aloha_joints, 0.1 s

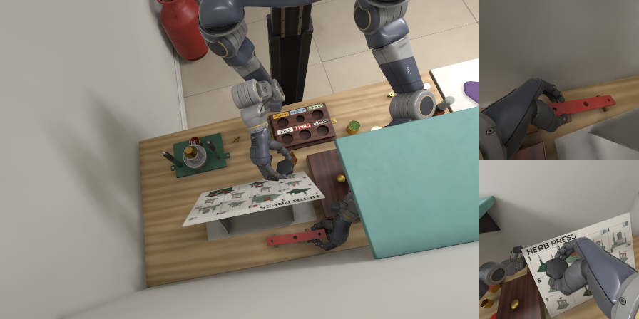R joints -60 26 52 133 -9 -93 40, 453 -80 270, 34 62 -71, 88 -48 0, 42, tips 15 18 124, 24 74 125, 6 76 125, -10 43 56, -22 42 51. L joints 23 53 -76 58 59 -33 52, 644 10 48, -2 -66 -75, -99 -11 13, 24, tips 15 -27 124, 24 -66 125, 6 -67 124, -10 -43 56, -22 -42 51. Torso joints 610. Base. Camera 664 -110 999, -32 -13 -94, 5 99 -16
[0.408, 0.926, -1.334, 1.011, 1.032, -0.583, 0.903, 0.25, 0.015, -0.027, 0.124, 0.024, -0.066, 0.125, 0.006, -0.067, 0.124, -0.010, -0.043, 0.056, -0.022, -0.042, 0.051, -1.053, 0.453, 0.908, 2.326, -0.154, -1.631, 0.700, 0.44, 0.015, 0.018, 0.124, 0.024, 0.074, 0.125, 0.006, 0.076, 0.125, -0.010, 0.043, 0.056, -0.022, 0.042, 0.051, 0.610, 0.000, 0.000, 0.000]

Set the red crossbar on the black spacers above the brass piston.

[0.482, 0.919, -1.356, 1.047, 1.071, -0.581, 0.845, 0.10, 0.018, -0.058, 0.112, 0.022, -0.050, 0.120, 0.005, -0.054, 0.119, -0.010, -0.044, 0.055, -0.021, -0.041, 0.051, -1.052, 0.455, 0.907, 2.327, -0.155, -1.633, 0.699, 0.29, 0.016, 0.039, 0.119, 0.023, 0.063, 0.123, 0.006, 0.066, 0.122, -0.010, 0.043, 0.056, -0.021, 0.042, 0.051, 0.609, 0.000, 0.000, 0.000]
